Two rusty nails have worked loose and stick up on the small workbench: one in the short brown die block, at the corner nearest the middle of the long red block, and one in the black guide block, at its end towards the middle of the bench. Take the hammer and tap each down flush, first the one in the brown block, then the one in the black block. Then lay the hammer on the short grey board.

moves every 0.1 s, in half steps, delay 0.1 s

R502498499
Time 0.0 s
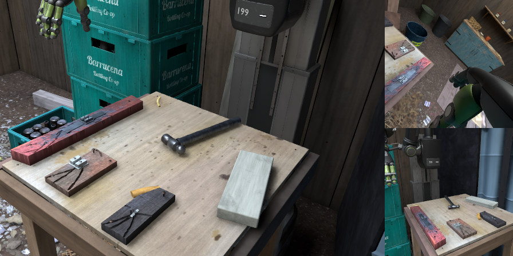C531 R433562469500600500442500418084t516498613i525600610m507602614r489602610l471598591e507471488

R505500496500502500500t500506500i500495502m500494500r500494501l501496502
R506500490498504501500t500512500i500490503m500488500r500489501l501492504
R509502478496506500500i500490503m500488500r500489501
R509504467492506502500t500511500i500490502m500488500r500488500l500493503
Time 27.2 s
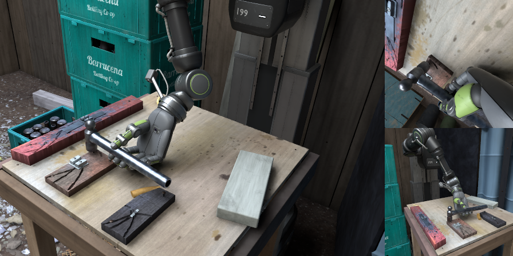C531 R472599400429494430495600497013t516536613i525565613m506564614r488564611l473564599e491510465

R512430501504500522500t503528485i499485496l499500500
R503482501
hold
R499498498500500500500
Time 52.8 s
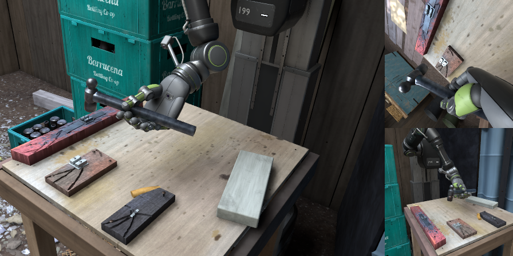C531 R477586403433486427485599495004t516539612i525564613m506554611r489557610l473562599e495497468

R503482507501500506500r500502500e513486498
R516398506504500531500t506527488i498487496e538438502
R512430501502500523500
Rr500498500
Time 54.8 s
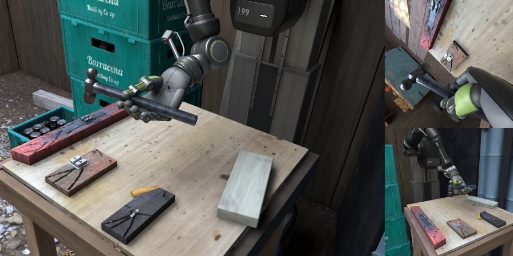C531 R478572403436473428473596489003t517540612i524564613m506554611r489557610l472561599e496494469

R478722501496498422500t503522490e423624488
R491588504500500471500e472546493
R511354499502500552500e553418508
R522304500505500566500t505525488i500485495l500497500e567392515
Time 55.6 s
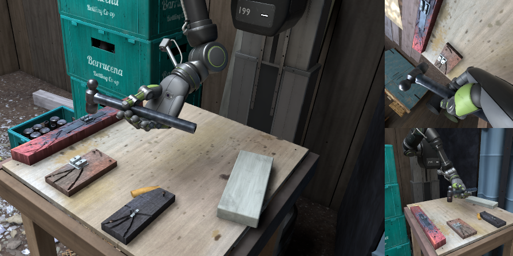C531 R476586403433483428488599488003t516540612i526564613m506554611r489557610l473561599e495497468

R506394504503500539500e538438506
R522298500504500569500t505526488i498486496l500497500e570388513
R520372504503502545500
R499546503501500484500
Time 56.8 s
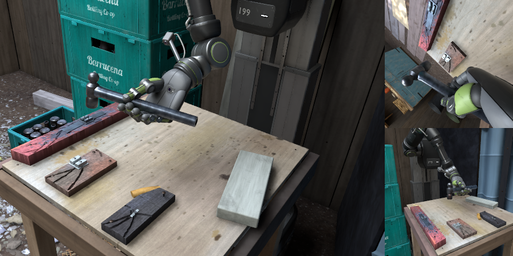C531 R477579403434478428480597488001t518543611i525565613m506554611r489557610l472561599e497495469

R497522504501500493500e498508496
R517324499504500560500t502521491i498484495m500501501l500497500e563398512
R522318500503500563500t502522490l500497500e563402517
R511438504501500522500t502520491e523470507
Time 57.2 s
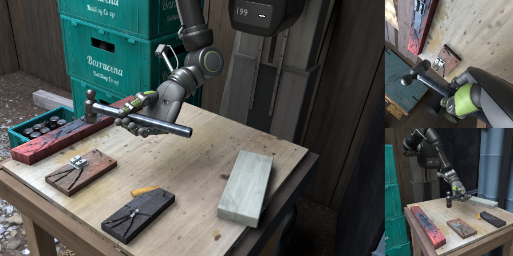C531 R477577403436476428477597488002t518542611i525564613m505555611r489557610l472561599e494498467

R489610501497500461500i499483495l500499500e461558488
R478720500495500420500e421624487
R491604504501500464500e464556495
R510374502503500545500e545430507
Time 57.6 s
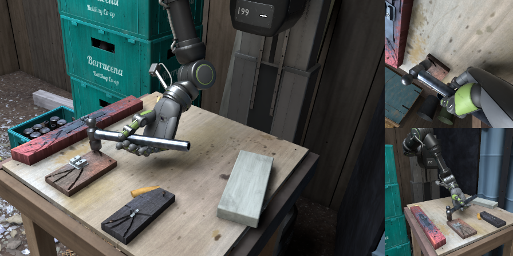C531 R475600403431493428504599486004t516538612i525561612m505555611r489557610l472564600e490506467

R522298500504500569500t505526488i498487496e571388515
R517380503504500540500t502523489i497484495l500498500
R498544501499500485500
R481694498495500429500e431608484
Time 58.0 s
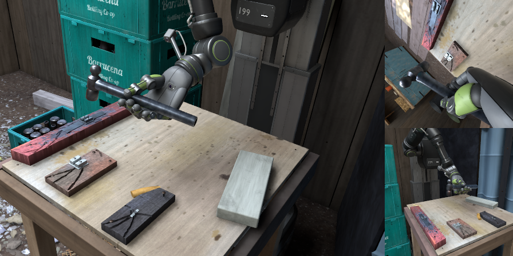C531 R478573403436474427474596489003t517540612i524564613m505555611r489557610l472562599e498493469

R485682505496500435500e421610497
R501518506502500495500e471520509
R516408506503500530500t506525489i500487496l500497500e513454509
R513420500500498524500t505522490i500484495e520458504
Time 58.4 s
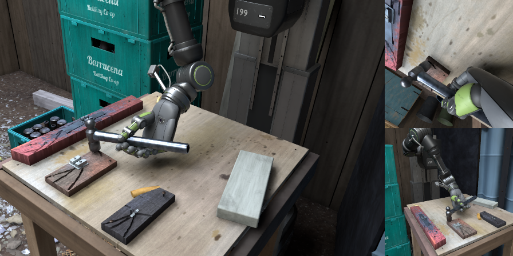C531 R475593403432488428496599487002t516542611i523565613m505555611r489557610l472562599e487508468

Rl500498500
R499496498501500502500t502520490i499482494
hold
hold
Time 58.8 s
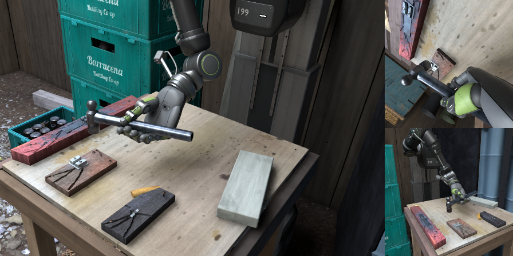C531 R476587403433484428490599488001t518542611i525564613m505555611r489557610l473561599e490502468

R503482496503500507500
R501468493509502514500
R499452489516502519500
R500444487519504522500
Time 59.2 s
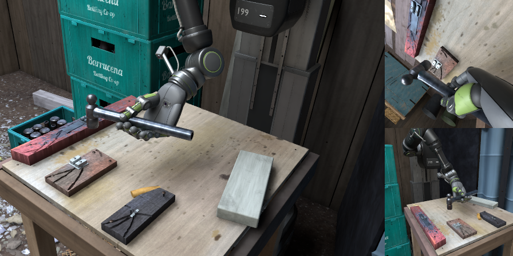C531 R476584402433483428485598492001t518543611i525564613m505555611r489557610l473561599e491501468

R500448487517502521500
R500480491511502510500
R494600496502500466500
R488714503494500426500e430620491
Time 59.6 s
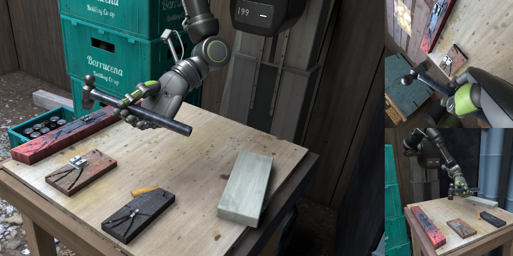C531 R476578400434485427476597501001t518542611i525564613m505555611r489557610l473561599e495496468

R493606508498500463500e469556495
R505378502504500542500e546428505
R518300500507500567500t505524489i498489496e569390510
R515378504504502542500t502519491i498484495
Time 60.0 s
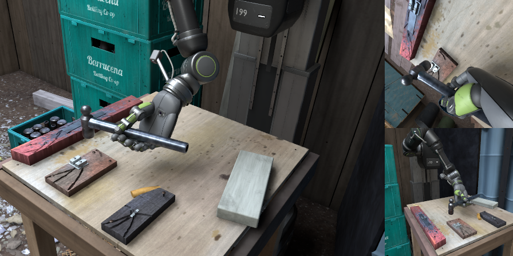C531 R475582399433488427481598501001t517542611i525563613m505555611r489557610l473562599e491503467

R500546504499500485500
R483694501492498431500
R485676505495500438500
R502466504502500513500e518476500
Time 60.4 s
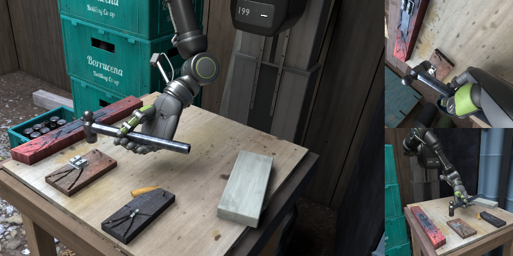C531 R474598400432500427500600500001t517542611i525564613m505555611r489557610l473561599e490504467

R518310500508500565500t504523490i498487496e571394506
R518332500505500557500t503520491i498483495
R506476504502502510500t502519491
R487642502495500452500
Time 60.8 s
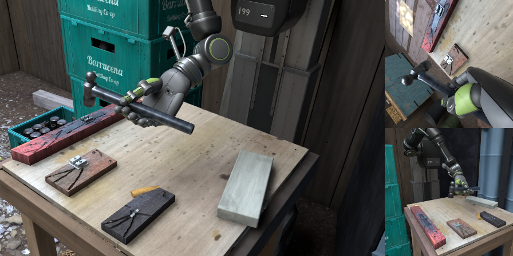C531 R477574400435483426472596502002t517542611i525566613m505555611r489557610l473561599e496495468

R482716504493500424500e426618493
R494564507499500478500e481530498
R511342499506500555500e557414504
R519304498507500565500t505524489i498487495e569394510
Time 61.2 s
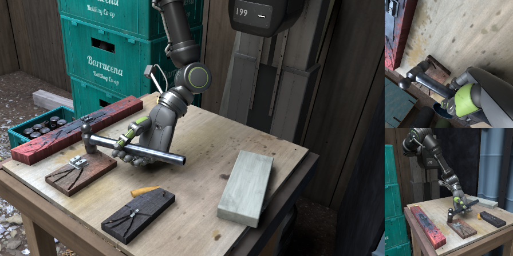C531 R474594400432496427494600500002t517541611i526564613m505555611r489557610l473562599e488508467

R512408503i497483495e534454506
R495578503498500472500t504522490e474542492
R482714500491498425500e423618492
R489642505494500450500e451578494
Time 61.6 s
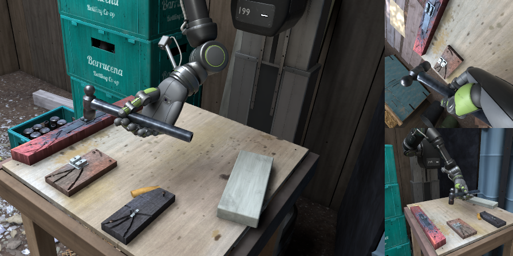C531 R475587400432492427487599501003t517542611i523566613m505555611r489557610l472561599e495498468

R504418505505500529500e530454503
R521300501509500566500t506526488i500487496l499497500e570390509
R516354501506500550500t502523489i500483495
R503508501501500497500
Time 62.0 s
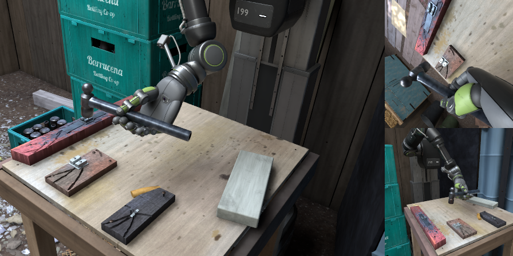C531 R476576400434484427474597502003t517541612i523565613m505555611r489557610l472561599e495497468

R484668499492500442500
R484698503492500431500
R498516505500500496500e501506497
R513320500507500561500e570398507
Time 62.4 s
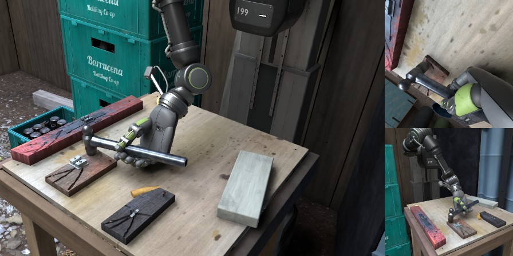C531 R474601400432501427503600499004t514538612i523562612m505555611r489557610l472564600e488509467

R517316499507500561500l500497500
R510440502503502521500i501483495
R491610500495500462500
R483720501492500422500l500499500
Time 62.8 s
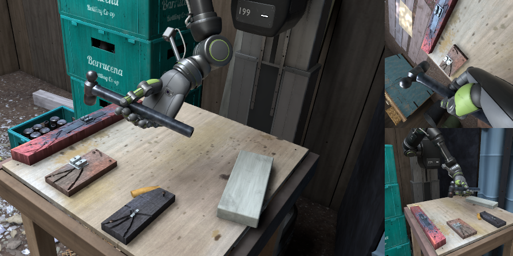C531 R476578400434485427476597502003t516540612i524564613m505555611r489557610l472561599e497495468

R494602505498500463500e468556493
R507376501505500544500e550428503
R520296500508498569500t506527488i498488496e573390510
R515378504504500542500t504524489i498485495l499497500e543440511
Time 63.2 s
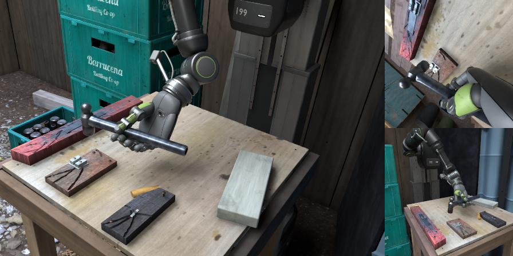C531 R475583399433488427481598501003t516540612i526563613m505555611r489557610l472562599e493502467

R497544504499500483500e486526493
R482692500492500431500e433608485
R486672504493500439500t504522489l500499500
R502466504502500513500
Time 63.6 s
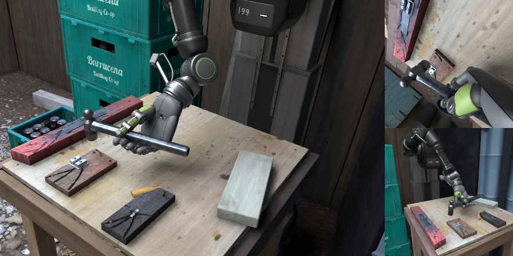C531 R474599400432500427500600500003t517541612i526564613m505555611r489557610l471561599e492503467

R516308501508500565500
R518334500507500557500e562414510
R508474503502502510500
R488642499495500452500
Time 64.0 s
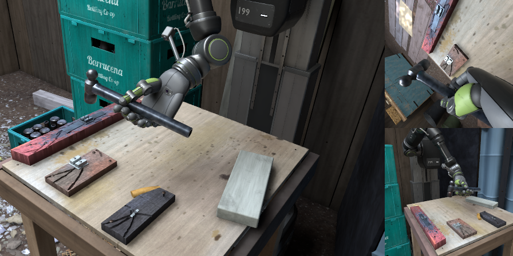C531 R477575400434483426473596503002t517541611i526563613m505555611r489557610l472562600e497494468

R483714501491500425500t503522490l501498500
R494590507498500468500e471548496
R511424504503500525500e533452500
R517398503505498533500t507528488i497489497l500497500
